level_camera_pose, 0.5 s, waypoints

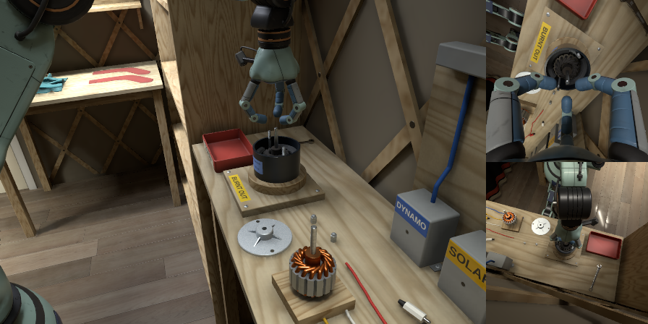R 48 283 683, -1 100 1, 97 0 26, 30, tips 0 -26 132, 19 11 132, -19 10 133. Base. Camera 442, -3 48 88, 100 6 0
R512571421499600501597500526030t500500500i500500500m500500500 B500500500

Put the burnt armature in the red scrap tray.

R512574421499600501597500526021t500507499i494497498m506497498
